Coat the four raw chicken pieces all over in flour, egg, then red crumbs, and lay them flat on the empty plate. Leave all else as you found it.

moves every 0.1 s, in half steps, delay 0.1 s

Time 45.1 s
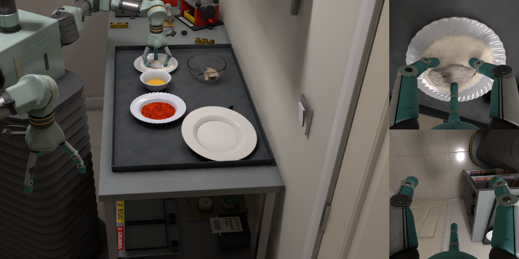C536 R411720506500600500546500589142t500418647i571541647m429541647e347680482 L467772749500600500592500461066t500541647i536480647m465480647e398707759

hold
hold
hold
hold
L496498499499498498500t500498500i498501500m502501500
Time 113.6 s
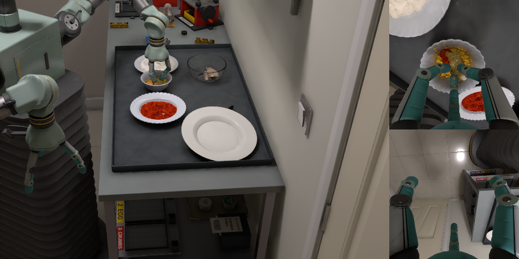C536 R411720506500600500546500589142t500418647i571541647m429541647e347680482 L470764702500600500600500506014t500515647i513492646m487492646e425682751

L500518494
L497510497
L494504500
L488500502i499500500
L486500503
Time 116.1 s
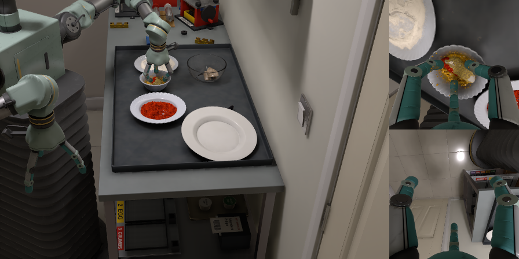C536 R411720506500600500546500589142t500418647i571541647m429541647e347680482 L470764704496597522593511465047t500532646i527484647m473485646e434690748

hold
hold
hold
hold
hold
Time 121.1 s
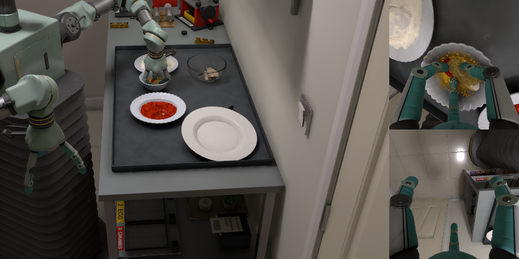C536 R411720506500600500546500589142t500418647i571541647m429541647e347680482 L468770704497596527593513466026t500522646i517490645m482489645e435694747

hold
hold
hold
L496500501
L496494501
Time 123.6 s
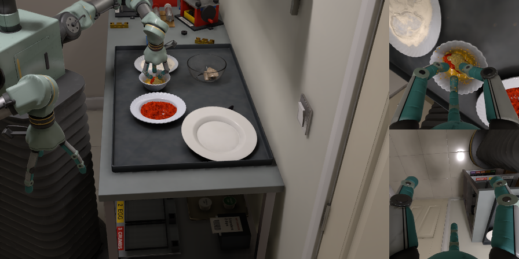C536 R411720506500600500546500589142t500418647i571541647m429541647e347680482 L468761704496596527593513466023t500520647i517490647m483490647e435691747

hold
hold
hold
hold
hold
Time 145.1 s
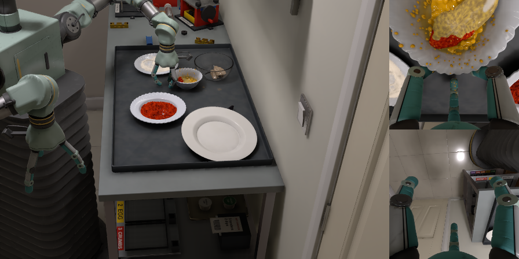C536 R411720506500600500546500589142t500418647i571541647m429541647e347680482 L480771705500600500560500420038t500527646i523486647m476486646e431686749

hold
hold
hold
hold
hold
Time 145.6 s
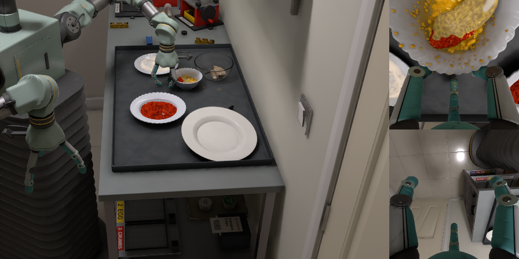C536 R411720506500600500546500589142t500418647i571541647m429541647e347680482 L480771705500600500560500420038t500527646i523486647m476486646e431686749

hold
hold
hold
hold
hold
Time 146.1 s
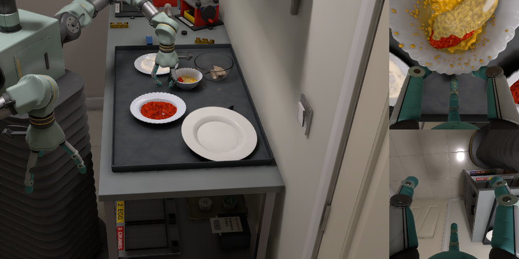C536 R411720506500600500546500589142t500418647i571541647m429541647e347680482 L480771705500600500560500420038t500527646i523486647m476486646e431686749

hold
hold
hold
hold
hold
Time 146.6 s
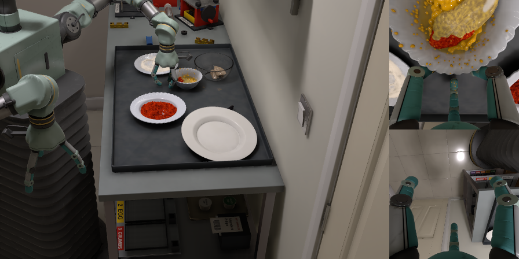C536 R411720506500600500546500589142t500418647i571541647m429541647e347680482 L480771705500600500560500420038t500527646i523486647m476486646e431686749

hold
hold
hold
hold
hold
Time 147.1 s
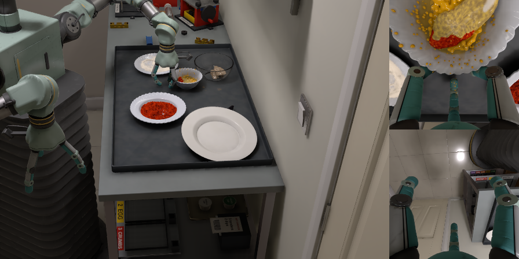C536 R411720506500600500546500589142t500418647i571541647m429541647e347680482 L480771705500600500560500420038t500527646i523486647m476486646e431686749

hold
hold
hold
hold
hold
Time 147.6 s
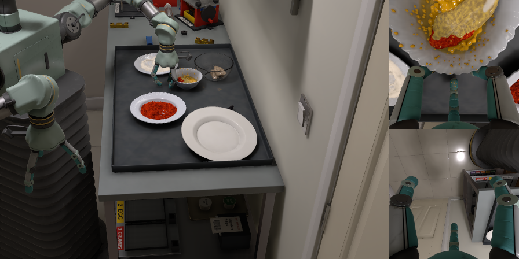C536 R411720506500600500546500589142t500418647i571541647m429541647e347680482 L480771705500600500560500420038t500527646i523486647m476486646e431686749

hold
hold
hold
hold
hold
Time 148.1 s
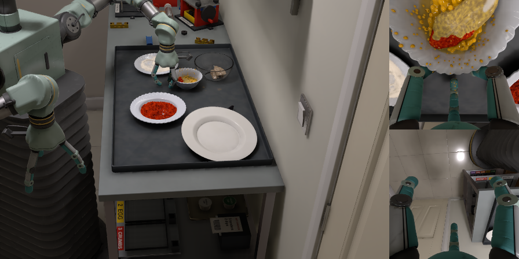C536 R411720506500600500546500589142t500418647i571541647m429541647e347680482 L480771705500600500560500420038t500527646i523486647m476486646e431686749

hold
hold
hold
L493498498
L487496498
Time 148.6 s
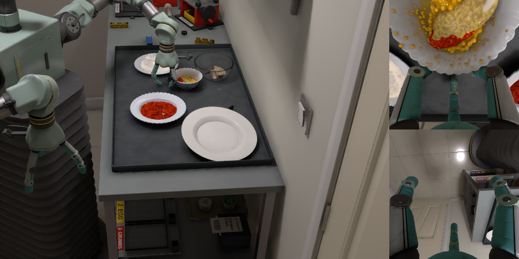C536 R411720506500600500546500589142t500418647i571541647m429541647e347680482 L480771705500600500560500420038t500527646i523486647m476486646e431686749

L482496498
hold
hold
hold
hold
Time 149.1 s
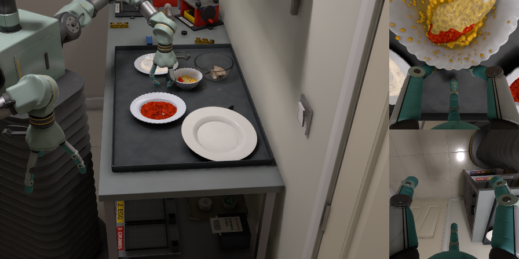C536 R411720506500600500546500589142t500418647i571541647m429541647e347680482 L478771705500600500560500420038t500527646i523486647m476486646e430685749

hold
hold
hold
hold
hold
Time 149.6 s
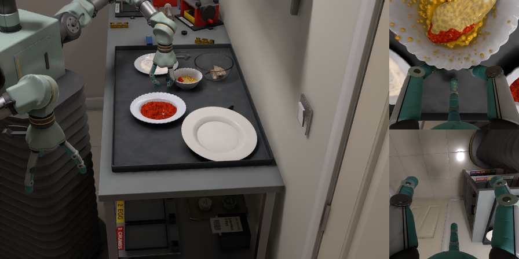C536 R411720506500600500546500589142t500418647i571541647m429541647e347680482 L478771705500600500560500420038t500527646i523486647m476486646e430685749

hold
hold
hold
hold
hold
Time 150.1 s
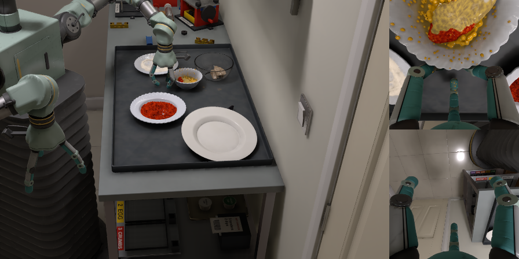C536 R411720506500600500546500589142t500418647i571541647m429541647e347680482 L478771705500600500560500420038t500527646i523486647m476486646e430685749

hold
hold
hold
hold
hold
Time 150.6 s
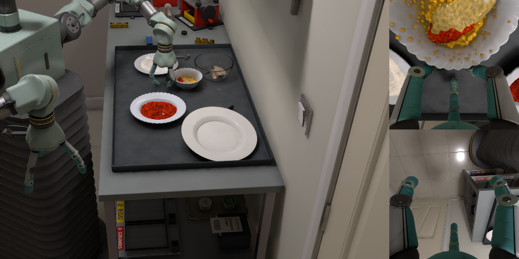C536 R411720506500600500546500589142t500418647i571541647m429541647e347680482 L478771705500600500560500420038t500527646i523486647m476486646e430685749

L491496499i501500500
L485494499
L478492497
L473488496
L478476497
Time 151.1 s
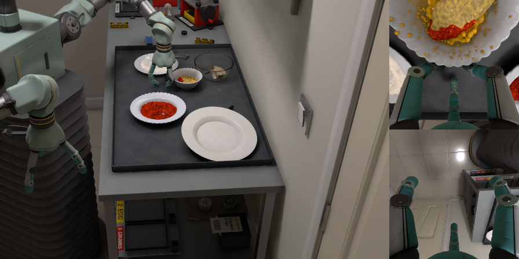C536 R411720506500600500546500589142t500418647i571541647m429541647e347680482 L476771704500600500560500420038t500527646i524486647m476486646e429684749

L487458498
L494436500
L496422499
L496426501
L497440499t500505500i503498500m496498500
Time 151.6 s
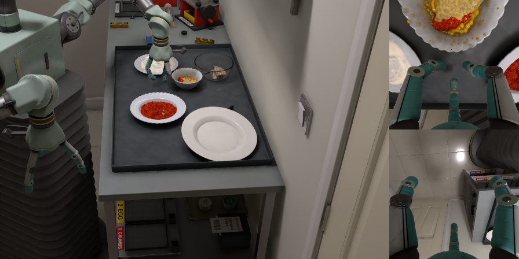C536 R411720506500600500546500589142t500418647i571541647m429541647e347680482 L474763704500600500560500420038t500527646i524486647m476486646e426678750

L503462501500498500500t500513500i511494500m489494500
L507480502500494500500t500520500i517490500m482490500
L516492503500490500500t500524500i522487500m478487500
L522498503500486500500t500526500i524486500m476486500
L527498504500482500500t500526500i524486499m476486500
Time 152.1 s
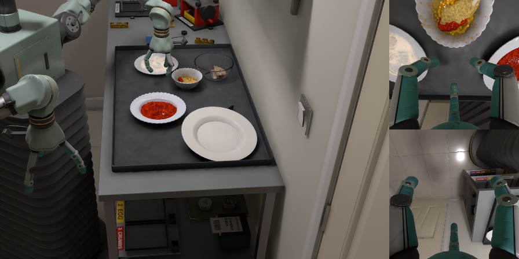C536 R411720506500600500546500589142t500418647i571541647m429541647e347680482 L475755704500600500562500422076t500547647i539477647m460477647e425676750

L529498505500480500500t500527500i524486499m476486500
L531498504500480500500t500519499
L529500505500480500500t500509499
L531498504500480500500
L532498506499480498500
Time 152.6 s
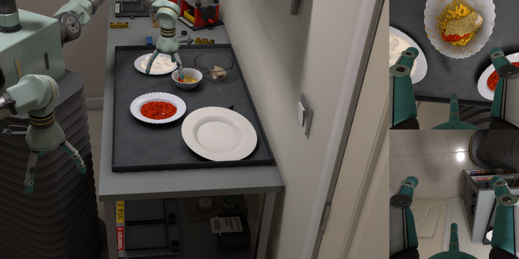C536 R411720506500600500546500589142t500418647i571541647m429541647e347680482 L481755705499600500572500430142t500582647i571459646m429459647e428680749

L531498504501480497500
L532498506502480499500
L531498504502480499500
L531498504500480500500
L531498504500480500500
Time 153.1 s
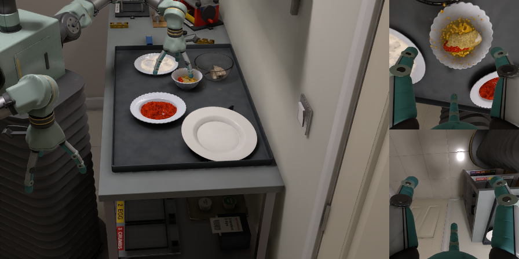C536 R411720506500600500546500589142t500418647i571541647m429541647e347680482 L488755706500600500581500441142t500582646i571459646m429459647e432686748

L529498505500480500500
L529498505500480500500
L529498505499482498500
L529498505501482497500
L529498505502482499500
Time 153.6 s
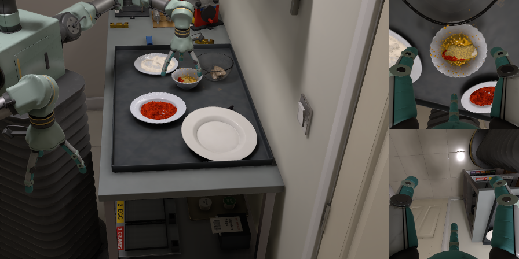C536 R411720506500600500546500589142t500418647i571541647m429541647e347680482 L495755707500600500588500453142t500582646i571459646m429459647e436693746

L522498503502484499500
L516498503500488500500
hold
hold
L498498501500498500500
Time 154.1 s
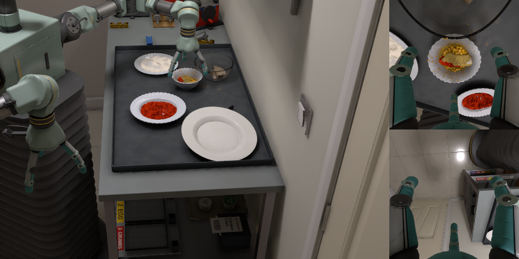C536 R411720506500600500546500589142t500418647i571541647m429541647e347680482 L500756708500600500592500462142t500582646i571459646m429459647e440700744

hold
hold
hold
hold
hold
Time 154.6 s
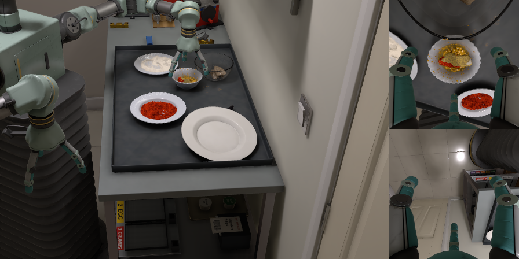C536 R411720506500600500546500589142t500418647i571541647m429541647e347680482 L500756708500600500593500463142t500582646i571459646m429459647e440701744

hold
hold
hold
hold
hold
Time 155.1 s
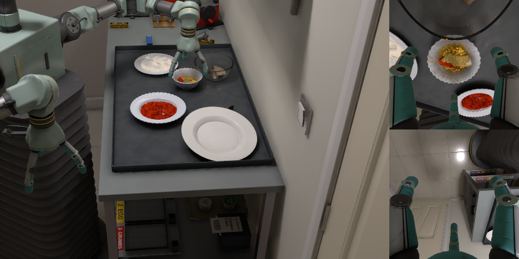C536 R411720506500600500546500589142t500418647i571541647m429541647e347680482 L500756708500600500593500463142t500582646i571459646m429459647e440701744

hold
hold
hold
hold
hold
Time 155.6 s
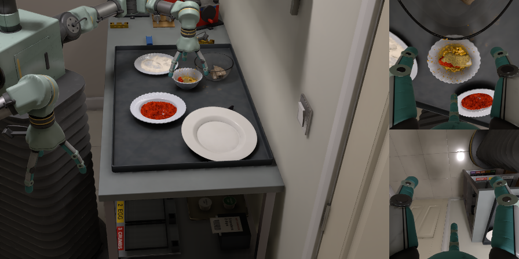C536 R411720506500600500546500589142t500418647i571541647m429541647e347680482 L500756708500600500593500463142t500582646i571459646m429459647e440701744

hold
hold
hold
hold
L496502501
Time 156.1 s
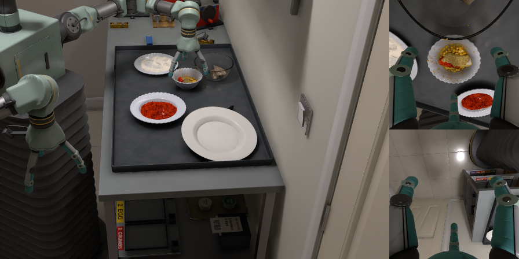C536 R411720506500600500546500589142t500418647i571541647m429541647e347680482 L500756708500600500593500463142t500582646i571459646m429459647e440701744

L496508501
L496520501
L496530501
L496538499
L496540499
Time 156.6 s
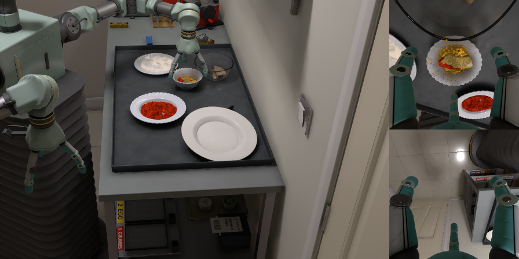C536 R411720506500600500546500589142t500418647i571541647m429541647e347680482 L500758708500600500593500462142t500582646i571459646m429459647e440701744

L496534499
L496524501t500495500i496502500m504502499
Lt500487500i489506500m511506499
Lt500488500i490506500m509506499
Lt500490500i491506500m509506500
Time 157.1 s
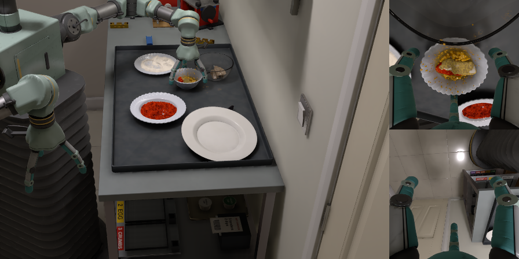C536 R411720506500600500546500589142t500418647i571541647m429541647e347680482 L500765708500600500593500463136t500576647i566462647m434462647e440703744

L496498499t500494500i497502500m504503500
Lt500500501i500500499m501500500
Lt500504501i496502501m505503501
Li495503501
Lt500498500i493504501m507505501
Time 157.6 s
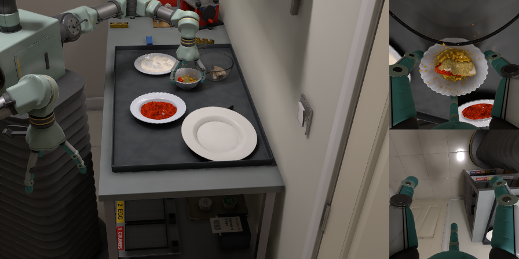C536 R411720506500600500546500589142t500418647i571541647m429541647e347680482 L500765708500600500593500463123t500570647i560466646m440465646e440703744

Lm507504501
Lm507503501
hold
hold
hold
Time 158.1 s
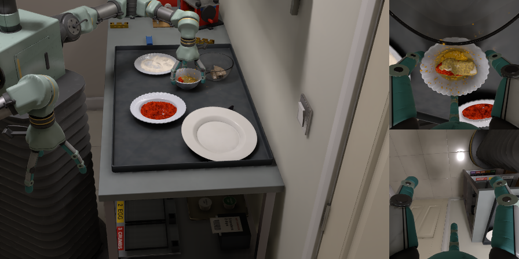C536 R411720506500600500546500589142t500418647i571541647m429541647e347680482 L500766708500600500593500463120t500571647i558467647m442467647e440703744

hold
hold
hold
hold
hold
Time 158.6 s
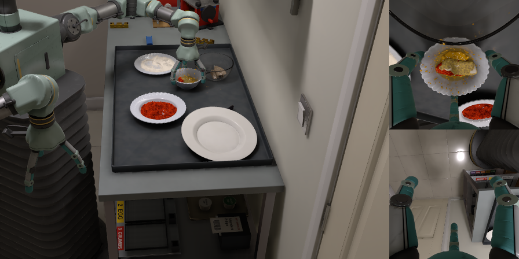C536 R411720506500600500546500589142t500418647i571541647m429541647e347680482 L500766708500600500593500463120t500571647i558467647m442467647e440703744

hold
hold
hold
hold
L494494500
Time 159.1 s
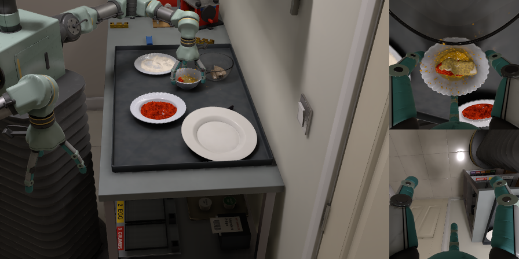C536 R411720506500600500546500589142t500418647i571541647m429541647e347680482 L500766708500600500593500463120t500571647i558467647m442467647e440703744

hold
hold
hold
hold
L491494499500502500500
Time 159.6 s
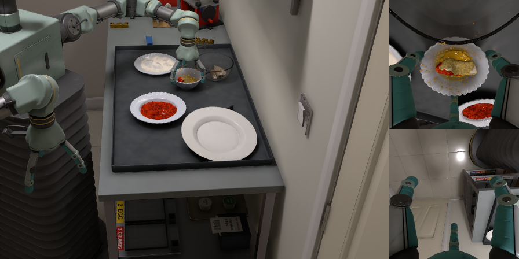C536 R411720506500600500546500589142t500418647i571541647m429541647e347680482 L500765708500600500593500463120t500571647i558467647m442467647e440702744

L484494497500504500500
L472494497500506500500
L460494494499510498500
L451494493499512498500
L449494492500512500500
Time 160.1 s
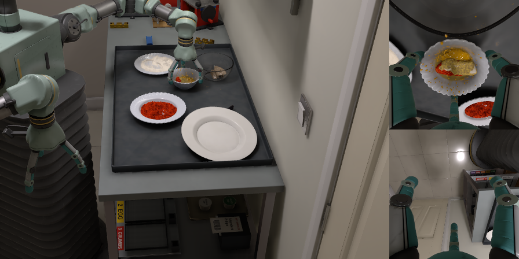C536 R411720506500600500546500589142t500418647i571541647m429541647e347680482 L497765707500600500592500460120t500571647i558467647m442467647e438698745

L449494492500512500500
L449496492500512500500
L449496492500514500500
L446496491500514500500
L448496490500514500500
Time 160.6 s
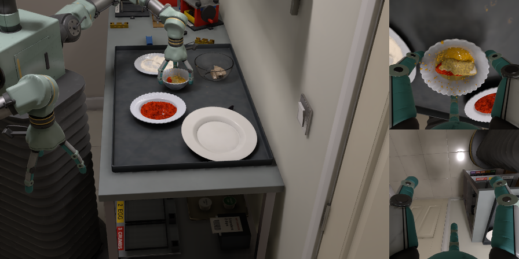C536 R411720506500600500546500589142t500418647i571541647m429541647e347680482 L487765706500600500588500452120t500571647i558467647m442467647e434686747

L448496490500512500500
L449496492500512500500
L449494492500512500500
L449494492498514501500
L449496492500514500500
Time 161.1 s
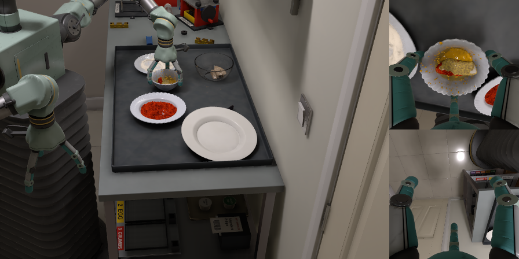C536 R411720506500600500546500589142t500418647i571541647m429541647e347680482 L478765704500600501583500444120t500571647i558467647m442467647e430678748

L453496493500512500500
L458496493500510500500
L471496495
L482498498500504500500t500498501i496501501m504501501
Lt500499500i499500500m501500500
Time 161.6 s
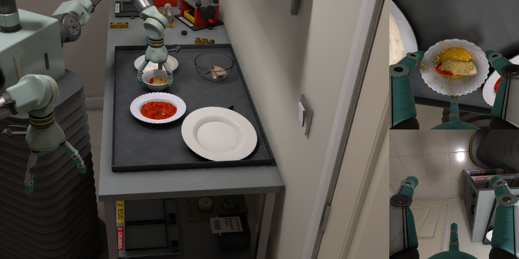C536 R411720506500600500546500589142t500418647i571541647m429541647e347680482 L469765702500600500578500438120t500571647i558467647m442467647e427673748

Lt500501500i501500500m499500500
Lt500502500i502499500m498499500
Lt500504500i503499500m497499500
Lt500504500i503498500m497498500
Lt500509500i510494500m489494500
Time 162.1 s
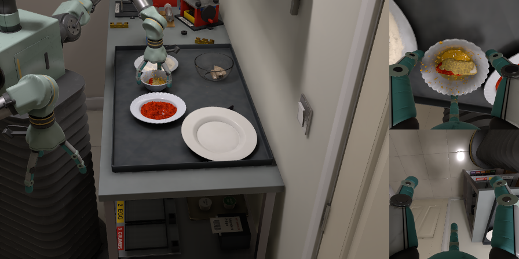C536 R411720506500600500546500589142t500418647i571541647m429541647e347680482 L468765702500600500578500437125t500574647i561466647m440466647e426673748

Lt500507500i510494500m490494500
hold
hold
L496498501
hold
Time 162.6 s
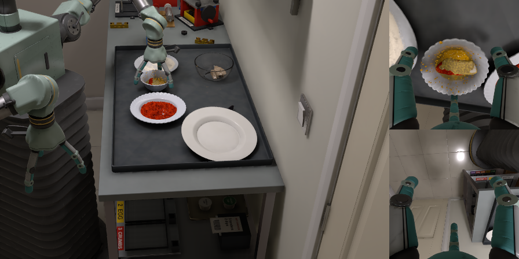C536 R411720506500600500546500589142t500418647i571541647m429541647e347680482 L468765702500600500578500437142t500583647i572459646m429459647e426673748

hold
hold
hold
hold
L498496501
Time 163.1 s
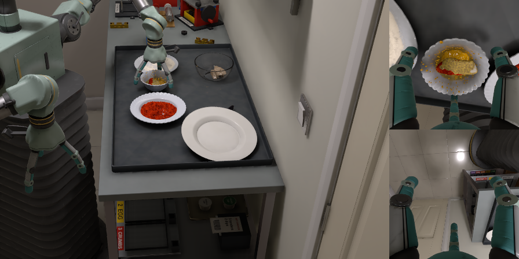C536 R411720506500600500546500589142t500418647i571541647m429541647e347680482 L468765702500600500578500437142t500583647i572459646m429459647e426673748

L498488501
L498478501
L497460499
L497448499
L496448499
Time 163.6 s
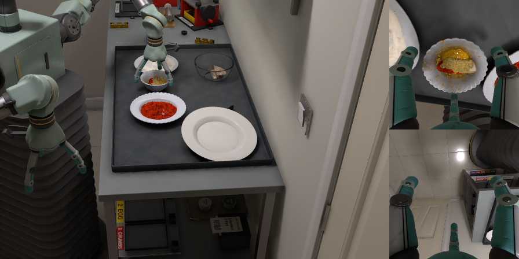C536 R411720506500600500546500589142t500418647i571541647m429541647e347680482 L468763702500600500578500437142t500583647i572459646m429459647e425671748

L496458499e488488502
L498472501
hold
L498494501
hold
